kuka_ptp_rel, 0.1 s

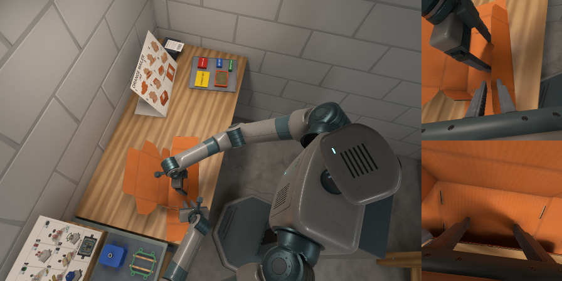R joints 38 4 -60 73 39 -100 30, 517 4 17, -17 -8 -98, 41 -91 0, 109. L joints 50 43 -106 122 8 -55 44, 448 103 66, 43 -36 -83, -83 -51 -21, 25. Torso joints 926. Base. Camera 287 305 1329, 14 -40 -90, -91 -41 4

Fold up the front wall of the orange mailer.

R: GRIP(110.0)
L: PTP_REL {A1 0.98, A2 -0.08, A3 -0.41, A4 1.22, A5 1.98, A6 -0.70, A7 -0.75}
L: GRIP(24.3)
